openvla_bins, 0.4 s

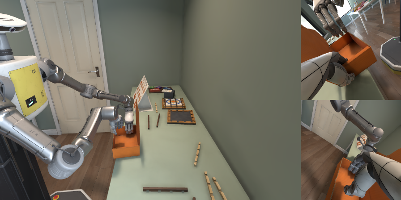R -228 201 1108, 2 89 46, 6 -46 88, 48, tips 13 19 134, 25 83 135, 6 83 135, -11 84 131. L -172 238 1287, 2 92 38, -13 -38 92, 3, tips 20 -54 130, 25 -74 135, 7 -74 134, -12 -74 131. Base. Camera 1524, -2 -92 -39

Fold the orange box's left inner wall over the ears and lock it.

128 128 128 128 128 128 118 128 128 128 128 128 128 128 128 128 128 128 128 146 128 128 128 131 129 0 127 128 128 129 129 128 128 128 128 128 128 128 128 128 128
